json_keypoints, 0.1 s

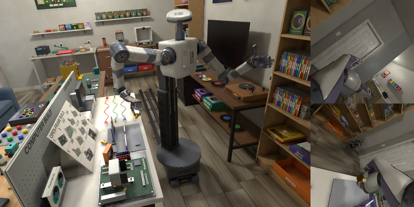R 60 -487 94, 40 -27 -87, 81 54 20, 10, tips 15 29 124, 15 63 125, 6 45 63, -10 42 57, -21 41 52. L 622 32 430, -2 -98 17, -98 -1 -19, 96, tips 15 12 123, 21 -106 124, 4 -106 125, -13 -107 122, -28 -104 102. Base. Camera 1047 -1182 740, -68 60 -43, 69 72 -8
{"right": {"points": [11.4, -454.5, 198.6, 47.5, -495.4, 90.7, 71.6, -479.2, 96.7], "thumb": [15.0, 29.3, 124.1], "index": [15.3, 63.2, 125.2], "middle": [6.3, 44.6, 62.8], "ring": [-10.0, 41.5, 56.7], "little": [-21.4, 40.8, 51.6]}, "left": {"points": [624.1, 150.3, 409.2, 564.7, 31.4, 418.8, 678.5, 32.9, 440.9], "thumb": [15.0, 12.0, 123.1], "index": [21.1, -105.6, 124.2], "middle": [4.0, -106.2, 125.3], "ring": [-12.6, -106.9, 121.5], "little": [-28.1, -104.4, 102.2]}, "base": [0.0, 0.0, 0.000]}

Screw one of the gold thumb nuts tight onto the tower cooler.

{"right": {"points": [19.1, -460.1, 214.4, 59.7, -498.2, 107.6, 76.0, -487.3, 111.8], "thumb": [16.0, 43.4, 120.2], "index": [17.3, 49.8, 121.1], "middle": [6.3, 44.8, 62.6], "ring": [-10.4, 41.9, 56.3], "little": [-21.0, 40.9, 51.4]}, "left": {"points": [623.7, 150.3, 409.4, 564.3, 31.4, 418.9, 678.1, 32.9, 441.1]}, "base": [0.0, -0.1, 0.000]}
